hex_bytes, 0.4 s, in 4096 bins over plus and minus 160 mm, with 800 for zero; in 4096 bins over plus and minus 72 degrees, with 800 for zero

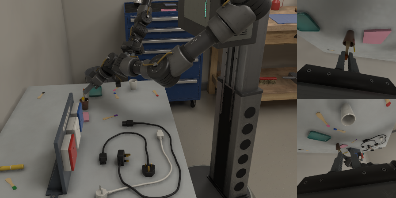R -127 602 1567, -32 61 -73, 92 0 -40, 24. L -304 653 1356, -71 70 12, -17 0 -99, 11. Base. Camera 753, -1 46 89, 100 2 0

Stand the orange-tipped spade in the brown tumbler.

800800800800800800C758D17F38C2800800800EBC800800800
